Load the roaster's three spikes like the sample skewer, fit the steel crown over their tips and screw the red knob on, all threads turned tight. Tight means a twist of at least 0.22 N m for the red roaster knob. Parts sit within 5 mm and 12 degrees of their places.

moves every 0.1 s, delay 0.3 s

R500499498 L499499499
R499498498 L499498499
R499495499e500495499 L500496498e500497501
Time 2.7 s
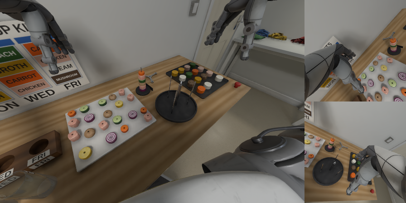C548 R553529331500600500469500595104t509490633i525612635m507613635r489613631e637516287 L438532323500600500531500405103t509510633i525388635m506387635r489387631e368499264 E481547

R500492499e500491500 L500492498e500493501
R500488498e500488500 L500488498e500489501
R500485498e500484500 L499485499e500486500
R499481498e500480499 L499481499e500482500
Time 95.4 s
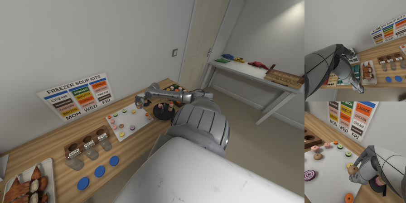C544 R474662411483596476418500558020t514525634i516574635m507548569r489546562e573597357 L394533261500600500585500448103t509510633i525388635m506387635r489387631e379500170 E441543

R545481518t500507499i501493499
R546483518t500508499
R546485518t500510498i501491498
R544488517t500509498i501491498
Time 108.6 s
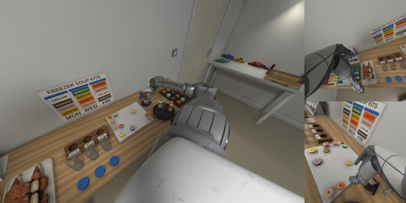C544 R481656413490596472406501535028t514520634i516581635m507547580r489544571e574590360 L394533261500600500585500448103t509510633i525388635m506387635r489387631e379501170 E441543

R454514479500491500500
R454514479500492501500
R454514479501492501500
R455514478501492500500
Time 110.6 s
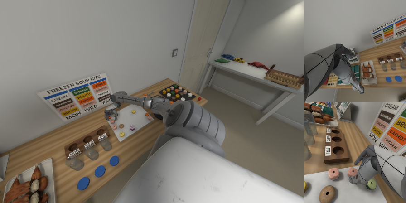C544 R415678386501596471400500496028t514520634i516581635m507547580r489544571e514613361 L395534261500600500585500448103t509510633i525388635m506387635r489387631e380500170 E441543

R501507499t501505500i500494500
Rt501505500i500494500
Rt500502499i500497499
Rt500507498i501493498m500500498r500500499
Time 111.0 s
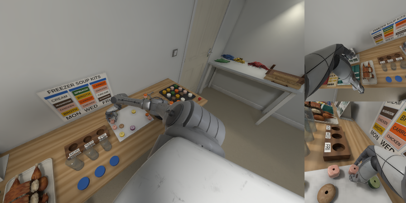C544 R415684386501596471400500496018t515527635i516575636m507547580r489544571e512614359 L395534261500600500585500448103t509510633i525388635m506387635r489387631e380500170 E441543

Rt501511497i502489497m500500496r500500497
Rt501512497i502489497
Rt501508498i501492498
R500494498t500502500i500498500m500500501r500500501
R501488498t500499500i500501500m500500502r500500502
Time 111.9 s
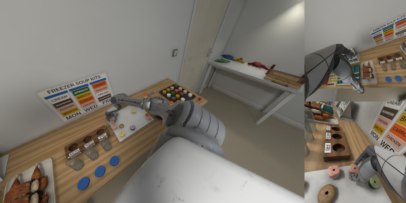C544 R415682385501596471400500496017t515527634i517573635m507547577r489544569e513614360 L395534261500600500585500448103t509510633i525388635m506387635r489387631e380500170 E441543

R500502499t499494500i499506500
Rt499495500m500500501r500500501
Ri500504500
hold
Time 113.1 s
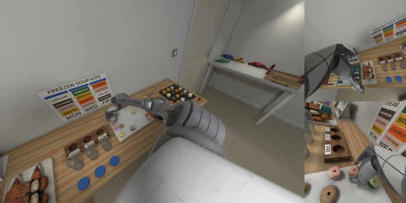C544 R415682385500596470400500499024t514523634i516579635m506547580r489544571e514615359 L395534261500600500585500448103t509510633i525388635m506387635r489387631e380500170 E441543

Rt500504499i500494499m500500499r500500499
Rt500509498i501490498m500500496r500500497
R500499499t501511497i502489497
R500498499t501511497m500500497r500500497
R502492499t501512497i501489497m500500497r500500497
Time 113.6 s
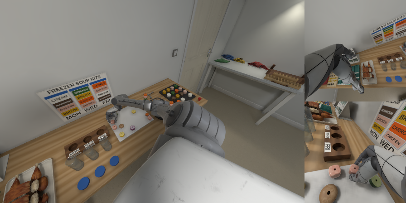C544 R416684385500596471400500499017t515527634i516574636m506547580r489544571e514615359 L395534261500600500585500448103t509510633i525388635m506387635r489387631e380500170 E441543

R505486501501501500500t501511498m500500497r500500497
R516479505501502500500t501511498m500500497r500500497
R527474510500504500500t501511498m500500497r500501497
R537473514499506500500
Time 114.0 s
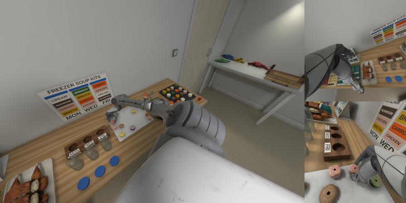C544 R416683385500596471400500499015t515529634i517572635m507547576r489544567e514615359 L395534261500600500585500448103t509510633i525388635m506387635r489387631e380500170 E441543

R542474517499507500500t501511498m500500497r500501497e541485510
R544477518500508500500t501511498m500500497
R543478518500508500500t501511497m500500497r500501498
R544479518499508500500t501511497m500501498
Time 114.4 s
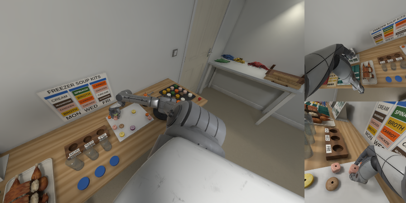C544 R426674389498596471400500505015t515529634i516572635m507547572r489545563e528612362 L395534261500600500585500448103t509510633i525388635m506387635r489387631e380500170 E441543

R545481517499508500500t501511497r499502499
R545482517500508500500t501511498
R545482518500507499500t501511498
R546482518499507499500t501511498
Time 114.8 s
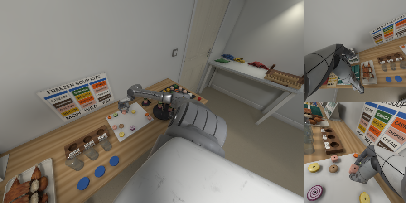C544 R444664397495596472401499517015t515529634i516572635m507548569r489546561e547605364 L395533261500600500585500448103t509510633i525388635m506387635r489387631e379500170 E441543

R546483519499508500500t501511497
R546484519500508500500t501511497
R546485518500508500500t501511497
R546486518500508500500t501511497
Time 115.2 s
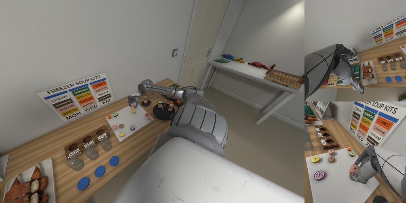C544 R463657405492596472404500528015t515529634i516572635m507548568r488547560e563596363 L394533261500600500585500448103t509510633i525388635m506387635r489387631e379500170 E441543

R546487518500508499500t501511498
R546487519500508499500t500511498
R547488519500508500500t500511498
R547490518500508500500t500511497
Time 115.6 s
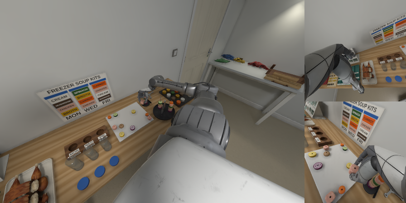C544 R483651413488596473408499540015t515529634i516572635m507548568r488547560e576588359 L394534261500600500585500448103t509510633i525388635m506387635r489387631e379501170 E441543

R547491518500507499500t500511497
R544494517500506499500t500511497
R540496516500506500500t500511497
R529498511t500511497
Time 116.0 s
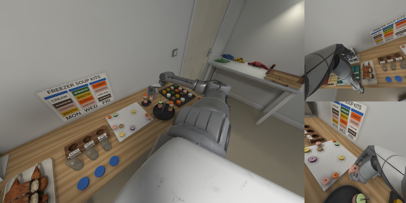C544 R503646422484596475414499551015t515529634i516572635m507548568r488547560e586583355 L394534261500600500585500448103t509510633i525388635m506387635r489387631e379501170 E441543

R517499506500501499500t500511498
R508500502t500511498
Rt500511498
Rt500511497
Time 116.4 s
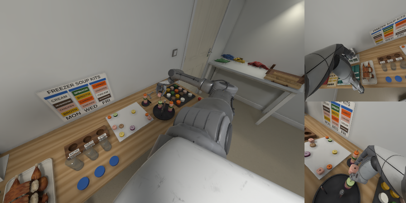C544 R519644429482596476418499557015t515529634i516572635m507548568r488547560e590582352 L394533261500600500585500448103t509510633i525388635m506387635r489387631e379501170 E441543

Rt500511497
Rt500511497
R500502499t500511497
R500505499t500511497
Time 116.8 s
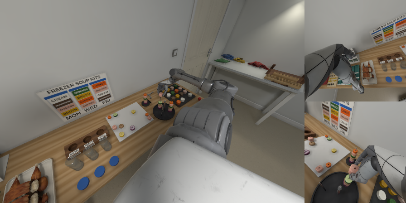C544 R522645430483596476418500557015t515529634i516572635m507548568r488547560e590581352 L394534261500600500585500448103t509510633i525388635m506387635r489387631e379501170 E441543

R500507499t500511498
R500508498t500511498
R500514498t500511498
R501520498t500512497e493511502
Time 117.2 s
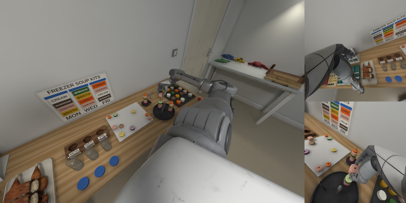C544 R522646430484596476418500557015t515529634i516572635m507548568r488547560e589582352 L394534261500600500585500448103t509510633i525388635m506387635r489387631e379501170 E441543

R500528498t500511497e491515501
R500531499t500509498i501492498e489518500
R500526499t500503500i500497500
R500516498t500499500i500501500
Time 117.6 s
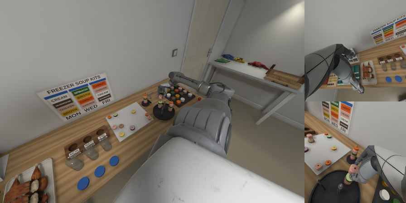C544 R522653430484596476418500557015t515529634i516572635m507548568r488547560e588586352 L394533261500600500585500448103t509510633i525388635m506387635r489387631e379501170 E441543

R500507498
Rt500499500
Rt500499500i500501500
Rt499497500i500503500
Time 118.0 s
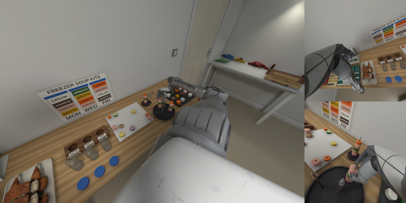C544 R521664430483596476418500557017t515528634i516573636m507548568r488547560e584592352 L394533261500600500585500448103t509510633i525388635m506387635r489387631e379501170 E441543

Rt499496500i500504500
Ri500502500m500500502r500499502
Rt500499500m500499506r500498505
R501497498m500500506r500499506
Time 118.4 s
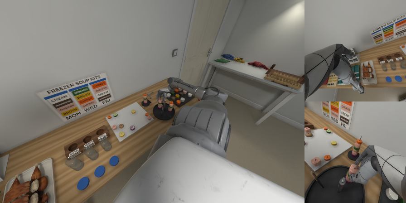C544 R521665430483596476418500557020t514526634i516575635m507548568r488547560e584592352 L394533261500600500585500448103t509510633i525388635m506387635r489387631e379501170 E441543

R501492498m500500507r501499506
R500486498i500501500m500500506r501499505
R500477498m500499504r501498504
R498471497m500500503r500499503
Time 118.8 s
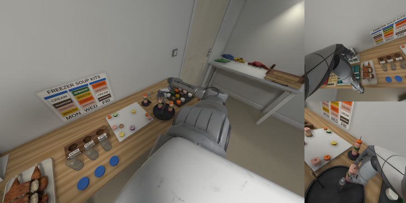C544 R521664430484596476418500557023t514523634i516577635m507547573r488545565e584592352 L394533261500600500585500448103t509510633i525388635m506387635r489387631e379501170 E441543

R491479491500499500500m500500502r500499502
R484491486500498501500
R476507480500495501500
R470519477500493500500
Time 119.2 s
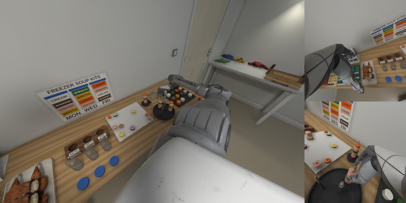C544 R521656429484596476418500557023t514523634i516579635m507547579r490544570e587587352 L394533261500600500585500448103t509510633i525388635m506387635r489387631e379501170 E441543

R468527475500491500500
R469529476500491500500t500498500i500501500e484519503
R470530476500491500500i500502500e482520503
R471530476500492501500t500498500e481522501
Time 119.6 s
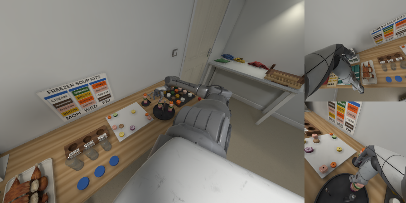C544 R511658423485596475414500552023t514523634i516579635m507547580r489543571e586589351 L394533261500600500585500448103t509510633i525388635m506387635r489387631e379501170 E441543

R472529477500492501500
R475526480500494500500t500499500
R482518485500497500500
R490511490
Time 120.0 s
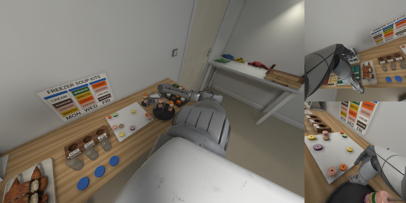C544 R498672413488596473408500540026t514522634i516580635m507547580r489543571e579598352 L394533261500600500585500448103t509510633i525388635m506387635r489387631e379501170 E441543

R496504494
hold
hold
hold
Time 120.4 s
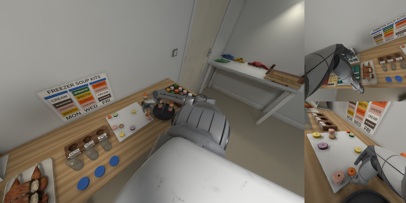C544 R490681407490596472406500534027t514521634i516581635m507547580r489543571e574605352 L394534261500600500585500448103t509510633i525388635m506387635r489387631e379501170 E441543

R500502499
R500507498501499500500t500502500i500498500
R500509498t501506500i500495500
R501508499500500500500i500492500
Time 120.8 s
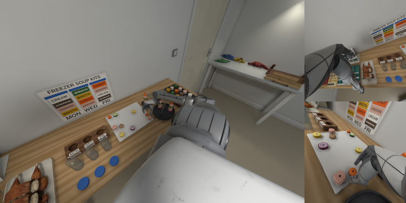C544 R490681406490596472406500535027t514521634i516581635m507547580r489543571e574605351 L394533261500600500585500448103t509510633i525388635m506387635r489387631e379501170 E441543

R501504498t501505500i500495500
R501501498t501504500i500495500
Rt501504500i500495500
Rt500502500i500498500
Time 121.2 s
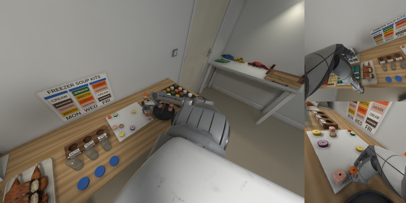C544 R490685406490596473406500534020t514526634i516576635m507547580r489543571e572607351 L394534261500600500585500448103t509510633i525388635m506387635r489387631e379501170 E441543

Rt500504499i500496499m500500499r500500499
Rt501509498i501492498m500500497r500500497
R500498499t501507498i501494498m500500496
R500492499t500506499r500500497
R502484500t500505499m500500497r500500497
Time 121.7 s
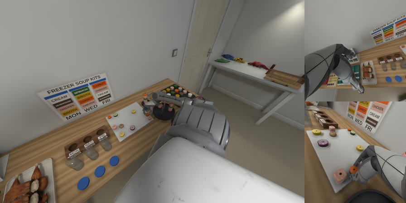C544 R490685406490596473406500534016t515528634i516572636m507547580r489543571e572607351 L394534261500600500585500448103t509510633i525388635m506387635r489387631e379501170 E441543

R506471503500502500500t500505499i500494499m500500497
R511459506500504500500t500506499i500495499m500500497r500501498
R517453510500506500500t500506499i500494499r500501498
R521453514500507500500t501508499i501493499m500500498
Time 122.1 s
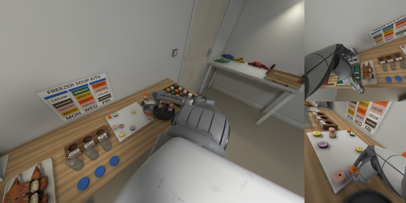C544 R490681406490596473406500535015t515528634i517572635m507547575r489543567e574606351 L394534261500600500585500448103t509510633i525388635m506387635r489387631e379501170 E441543

R525456518500508500500t501509498i501492498m500501497r500501498
R528459521500508500500t500510498i501490498m500500497r500501497
R532463523500508500500t500510497i501489497m500501497
R535468525500507500500t501512497i502488497r500501498
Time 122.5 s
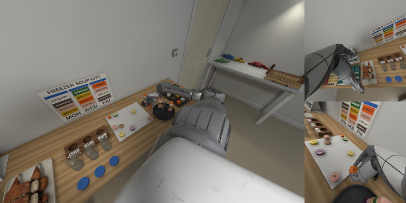C544 R498662412488596474410500543015t515529634i516572635m507547572r489544564e582594352 L394533261500600500585500448103t509510633i525388635m506387635r489387631e379501170 E441543

R536478526499507500500t501512497m500501498r499501498
R534487525500506500500t501512497
R526495519500504500500t500512497
R517499511t500510498i501490498e497497504
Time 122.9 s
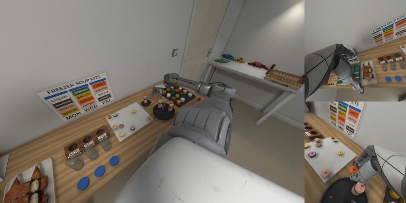C544 R512648423484596476415500553015t515529634i516572635m507548569r489546561e589584351 L394534261500600500585500448103t509510633i525388635m506387635r489387631e379501170 E441543

R508500504t500509498i501491498
Rt500505499i500494499m500500501r500500501
Rt500505499i500495499m500499502r501500502
Rt500505499m500499503r501499503
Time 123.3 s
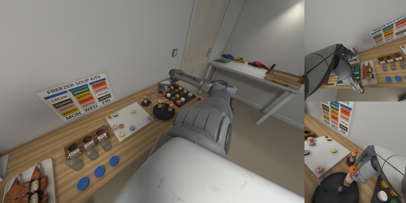C544 R521646430483596476418500557015t515529634i517572636m507549568r488546560e589582352 L394533261500600500585500448103t509510633i525388635m506387635r489387631e379501170 E441543

Rt500505499m500499503
R501502499
R501506499
R500508498
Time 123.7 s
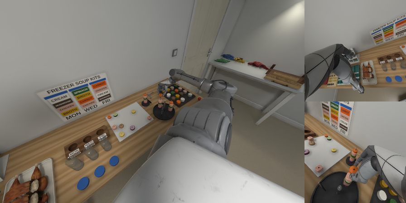C544 R522646430483596476418500557015t515529634i516572636m507548570r489546563e589582352 L394533261500600500585500448103t509510633i525388635m506387635r489387631e379501170 E441543

R500509498
R500515498
R500521498t500504499i501496499r500500501
R500520499t500501500i500498500r500500501
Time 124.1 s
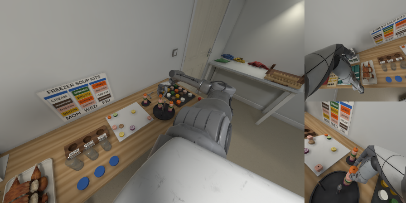C544 R522649430483596476418500557015t515529634i516572636m507547571r489545563e588583352 L394533261500600500585500448103t509510633i525388635m506387635r489387631e379501170 E441543

R501515499t500499500i500501500r500500499
R501507499r500500499
Rt500499500i500501500
Rt500499500i500501500
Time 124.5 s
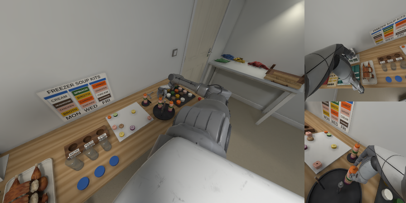C544 R521657430483596476418500557016t515528634i516573636m507547571r489545564e586588352 L394533261500600500585500448103t509510633i525388635m506387635r489387631e379501170 E441543

Rt500497500i500503500
Rt499496500i500504500m500500502r500499503
Rm500498504r500499505
Rt500499500m500500506r500499506
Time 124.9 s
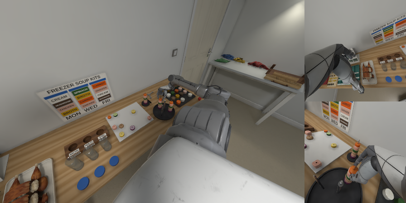C544 R522659430483596476418500557018t515527634i516574636m507547571r489545563e585590352 L394533261500600500585500448103t509510633i525388635m506387635r489387631e379501170 E441543

R500497498m500500506r500499505
R500491498
R498485496r500500502
R491482488m500500501
